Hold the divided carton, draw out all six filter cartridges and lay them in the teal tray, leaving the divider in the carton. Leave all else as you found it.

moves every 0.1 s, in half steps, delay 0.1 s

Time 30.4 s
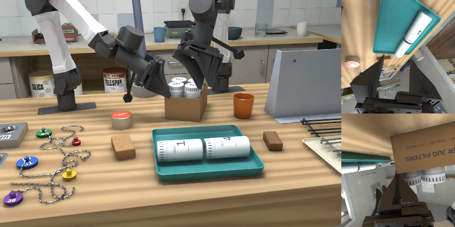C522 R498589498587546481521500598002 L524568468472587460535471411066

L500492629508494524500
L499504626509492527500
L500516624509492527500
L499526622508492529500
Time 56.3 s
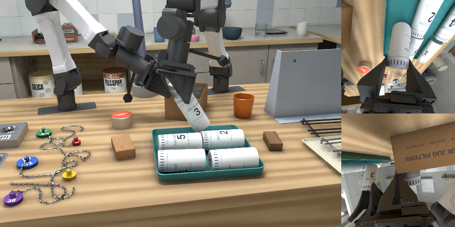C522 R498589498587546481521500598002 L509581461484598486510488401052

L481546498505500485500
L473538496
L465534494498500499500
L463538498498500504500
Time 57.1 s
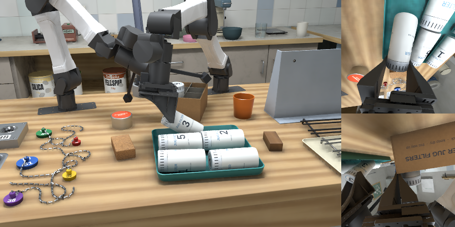C522 R498589498587546481521500598002 L498594460486598486510487401051

L471560495504500506500
L478558496504500506500
L484552497504500506500
L491538500
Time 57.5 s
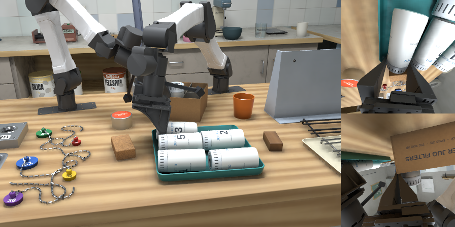C522 R498589498587546481521500598002 L494602458482597485510487401051

hold
hold
L496512503502500501511
L500500500500500500500
L504488502
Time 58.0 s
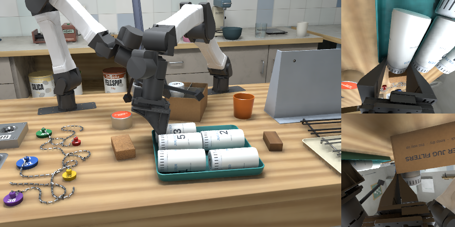C522 R498589498587546481521500598002 L494602457482597485510486401062

L502470505
L500448504498500504500
L502426505496496509500
L510410516496490518500
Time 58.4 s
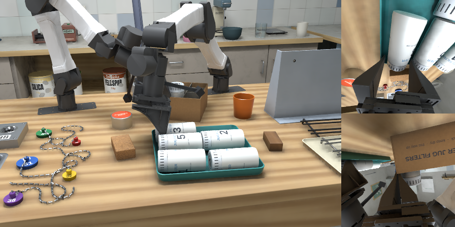C522 R498589498587546481521500598002 L495597459482597486510487401062

L522398528496484527504
L535396546496482531500
L543404563496482531500
L543422581497484530500
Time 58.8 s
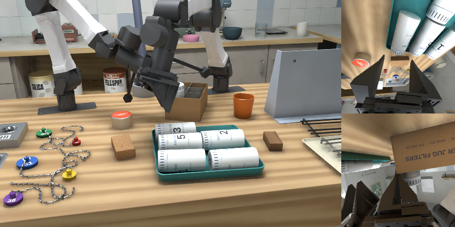C522 R498589498587546481521500598002 L499579464468593480522487403066

L541436593498484528500
L542454607498484528500
L540470615498484528500
L533492620499482530500
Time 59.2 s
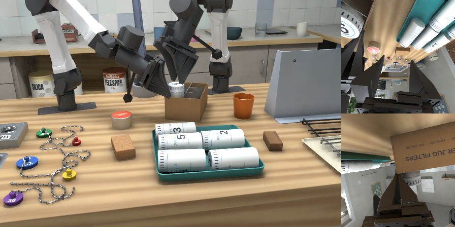C522 R498589498587546481521500598002 L507568481453584474534489407066

L523514618499482530500
L506536603498482532500
L492552585497484534500
L477552553499486530500
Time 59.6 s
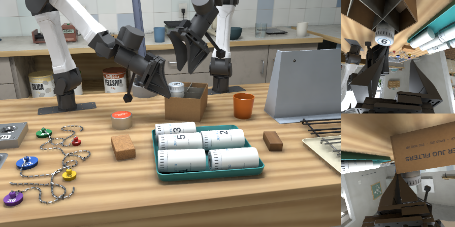C522 R498589498587546481521500598002 L510570501440572465546495411066

L469542527501490525500
L476524508
L488512506501498507500
hold
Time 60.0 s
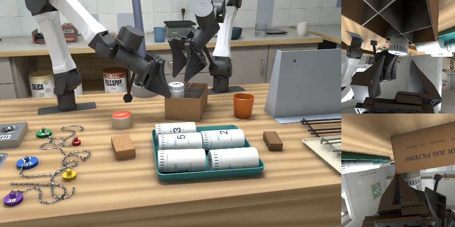C522 R498589498587546481521500598002 L506577506433564462551502414066

L498500504
L496502503500500500500
L495514502
L495526497
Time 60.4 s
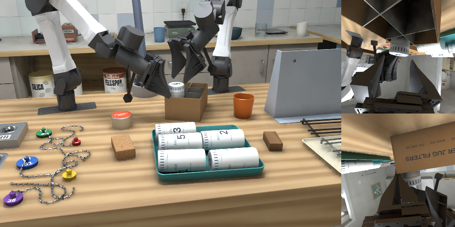C522 R498589498587546481521500598002 L505579506433563461552502414066

L491534496
L489534495
L491534496
L493530497
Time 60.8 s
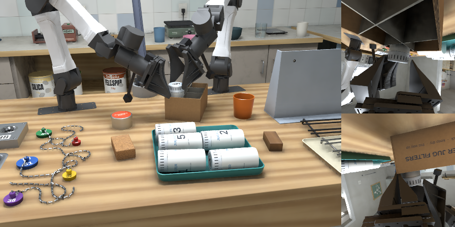C522 R498589498587546481521500598002 L504584505433563461551502414066

L495522497
hold
L500506500
L502504501500498500482
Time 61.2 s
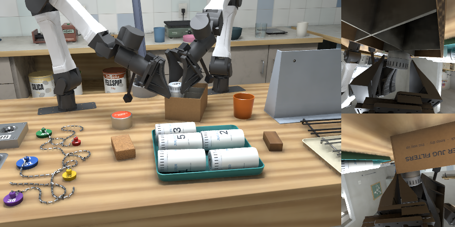C522 R498589498587546481521500598002 L503586504433563461552502414066

L499504502
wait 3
L500502500500500500496
hold
hold
L497480501
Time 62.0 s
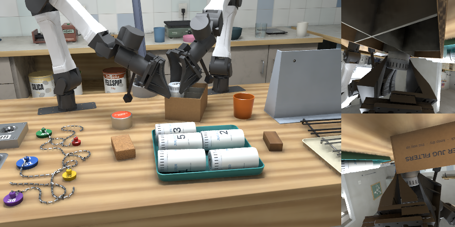C522 R498589498587546481521500598002 L503586504433563461552502415051

L497458501
L499434497
L497422496
L496416498
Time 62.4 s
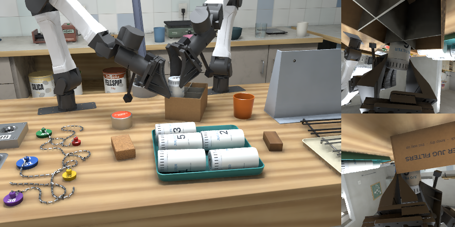C522 R498589498587546481521500598002 L503578505433564462552503415051

L498416495498500499500
L501422489499504493500
L507430481500508482500
L516448461500510473500
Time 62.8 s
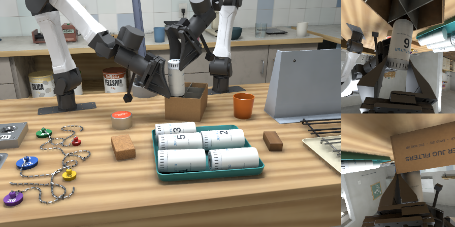C522 R498589499587546481521500598002 L504565503436568464550501413051

L524464441500514467500
L531480422500516464500
L542494409500516462500
L551512400502516463500
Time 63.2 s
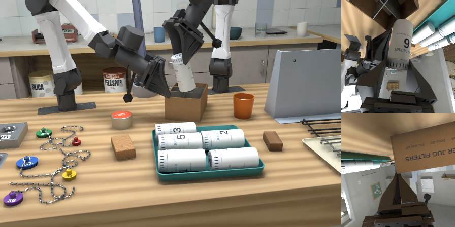C522 R498589498587546481521500598002 L510561491451582471541492409051

L556526398503518466500
L560544403505520467500
L561554410508520466500
L559560424508520466500
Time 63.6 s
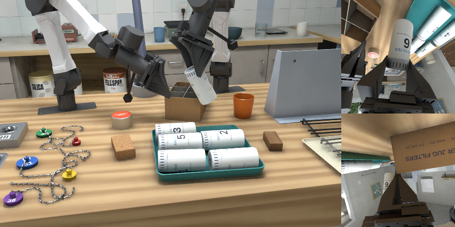C522 R498589498587546481521500598002 L522570472470594481525489404051

L556560436509520469500
L546554456508520470500
L533544469505518471500
L519526483502510481500
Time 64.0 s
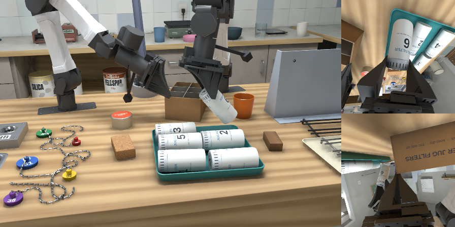C522 R498589498587546481521500598002 L529580465487599489512491401051

L510508489500504491500
hold
hold
L500512496502500492508
L499528497507500486500
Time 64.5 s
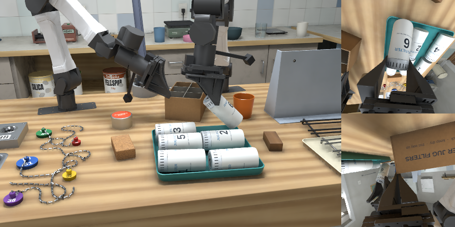C522 R498589498587546481521500598002 L530581464489599490511491401051

L499542497510500480500
L498544499511500483500
L492542498506500487500
L486538498
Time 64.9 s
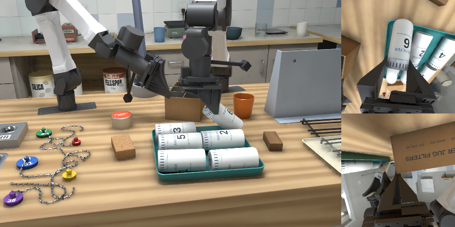C522 R498589498587546481521500598002 L529590464500600497510497401052

L482540496
L484550497
L486556498
L485560499
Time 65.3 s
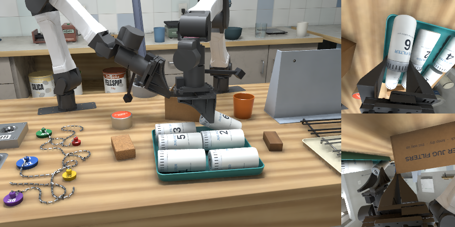C522 R498589498587546481521500598002 L526595463500600494510494401051

L487558500505498498500
L490552502
L494538504
hold
